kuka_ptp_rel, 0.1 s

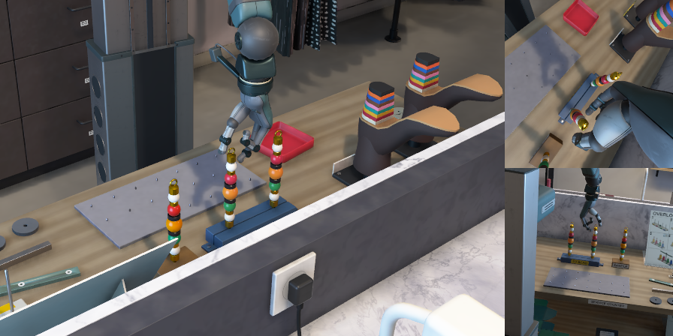R joints 10 75 62 44 -106, 650 -136 200, 7 -60 -80, -9 79 -60, 24, tips 15 19 124, 15 74 125, 6 43 74. Torso joints 936. Base. Camera 1838 -828 1048, -72 44 -54, 50 86 4

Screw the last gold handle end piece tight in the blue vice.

PTP_REL {A1 0.24, A2 -1.11, A3 2.53, A4 -1.50, A5 -11.18}
GRIP(22.3)
SET_thumb({thumb_x 0.4, thumb_y 3.3, thumb_z 0.0})
SET_index({index_x -0.1, index_y -2.6, index_z 0.1})
